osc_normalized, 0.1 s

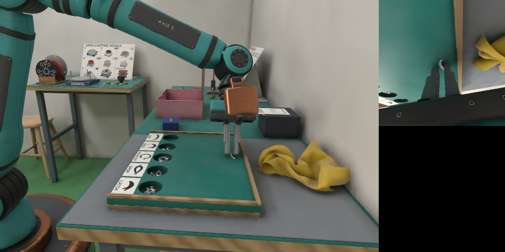R 735 196 42, 16 -44 -88, 94 34 0, 11. Camera 870 -389 303, -37 87 -32, 92 40 1

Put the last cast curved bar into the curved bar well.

[0.000, 0.000, 0.000, 0.000, 0.000, 0.000, 0.81]
